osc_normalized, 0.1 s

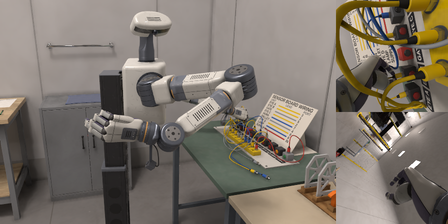R -99 -525 453, -76 60 25, -60 -79 8, 12, tips 15 28 125, 15 66 125, 6 44 74, -10 40 66, -22 39 59. L 707 543 86, 47 69 -55, -84 55 -4, 1, tips 15 -35 124, 16 -59 125, 6 -44 71, -10 -41 63, -22 -40 57. Base. Camera 58 -1311 710, 6 96 -29, 100 -7 0

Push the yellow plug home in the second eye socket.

[0.000, 0.000, 0.000, 0.000, 0.000, 0.000, 0.74, 0.000, 0.000, 0.000, 0.000, 0.000, 0.000, 0.000, 0.000, 0.000, 0.000, 0.000, 0.000, 0.000, 0.000, 0.000, -0.014, -0.026, 0.021, 0.000, 0.000, 0.000, 0.74, 0.001, 0.006, 0.003, -0.001, -0.006, 0.000, 0.000, 0.000, 0.000, 0.000, 0.000, 0.000, 0.000, 0.000, 0.000, 0.000, 0.000, 0.000]
